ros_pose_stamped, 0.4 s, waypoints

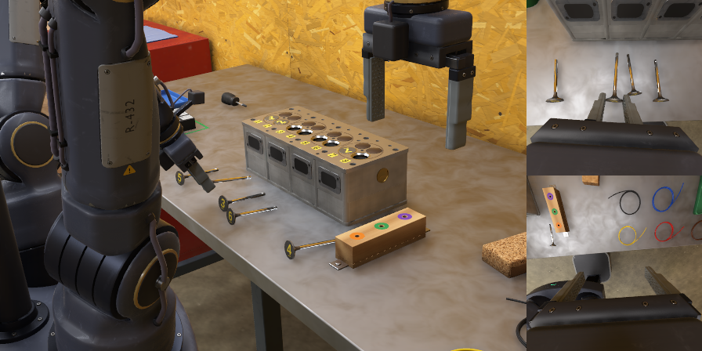R 376 -321 1170, 0 0 -100, 0 -100 0, 110. L 389 248 902, 48 -3 -88, -11 -99 -2, 31. Camera -115 -812 1416, 47 78 -40, 84 -54 -7
right_pose: {position: {x: 0.3758, y: -0.3205, z: 1.1705}, orientation: {x: 1.000, y: 0.000, z: -0.001, w: 0.000}}
right_gripper: {position: 0.1100}
left_pose: {position: {x: 0.3895, y: 0.2476, z: 0.9017}, orientation: {x: 0.967, y: -0.054, z: 0.249, w: 0.001}}
left_gripper: {position: 0.0306}

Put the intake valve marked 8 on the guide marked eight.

right_pose: {position: {x: 0.3763, y: -0.3206, z: 1.1702}, orientation: {x: 1.000, y: 0.000, z: -0.001, w: 0.000}}
left_pose: {position: {x: 0.4133, y: 0.2058, z: 0.9666}, orientation: {x: 0.954, y: -0.233, z: 0.168, w: -0.088}}
left_gripper: {position: 0.0000}
